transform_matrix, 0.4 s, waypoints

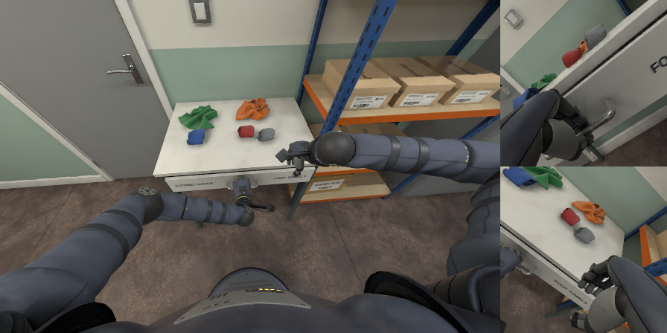R 455 -181 962, 0 0 -100, 100 5 0, 35, tips 15 22 124, 21 72 125, 4 71 125, -13 72 122, -27 74 109. L 540 -21 716, 50 0 -87, -87 1 -50, 0, tips 15 -39 123, 19 -51 125, 4 -50 123, -12 -52 121, -28 -54 109. Base. Head -5 52. Camera 126 -7 1406, 61 -5 -79, -9 -100 0
right matrix: -0.051 0.999 0.001 0.455 0.999 0.051 0.000 -0.181 0.000 0.001 -1.000 0.962; gripper: 0.035; thumb: 0.015 0.022 0.124; index: 0.021 0.072 0.125; middle: 0.004 0.071 0.125; ring: -0.013 0.072 0.122; little: -0.027 0.074 0.109
left matrix: -0.007 -0.867 0.498 0.540 -1.000 0.010 0.004 -0.021 -0.009 -0.498 -0.867 0.716; gripper: 0.000; thumb: 0.015 -0.039 0.123; index: 0.019 -0.051 0.125; middle: 0.004 -0.050 0.123; ring: -0.012 -0.052 0.121; little: -0.028 -0.054 0.109
base: 0.000 0.000 0.000
head: -0.088 0.907

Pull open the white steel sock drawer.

right matrix: -0.051 0.999 0.002 0.454 0.999 0.051 0.000 -0.180 0.000 0.002 -1.000 0.962; index: 0.021 0.072 0.126; ring: -0.013 0.071 0.121; little: -0.028 0.073 0.109
left matrix: -0.002 -0.867 0.498 0.515 -1.000 0.002 -0.001 -0.021 0.000 -0.498 -0.867 0.718; thumb: 0.020 -0.071 0.107; index: 0.019 -0.032 0.116; middle: 0.004 -0.046 0.121; ring: -0.012 -0.049 0.120; little: -0.027 -0.051 0.109
head: -0.086 0.907
